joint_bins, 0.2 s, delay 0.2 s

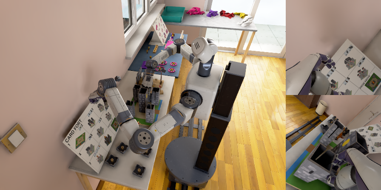R joints 93 43 -99 115 111 -48 -38, 422 -37 117, 2 4 -100, -17 99 4, 17, tips 15 31 125, 23 63 126, 6 63 125, -10 40 66, -21 39 59. L joints 96 72 -70 102 83 -80 23, 550 373 297, 0 0 -100, -99 13 0, 74, tips 15 -3 124, 24 -91 126, 7 -91 125, -10 -40 66, -21 -39 59. Torso joints 557. Base. Camera -45 977 1060, 35 -67 -65, -90 -44 -2

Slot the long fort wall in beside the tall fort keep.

136 131 135 129 134 121 135 48 128 128 128 128 128 128 128 128 128 128 128 128 128 128 128 127 140 131 132 133 128 120 196 128 128 128 128 128 128 128 128 128 128 128 128 128 128 128 128 128 128 128
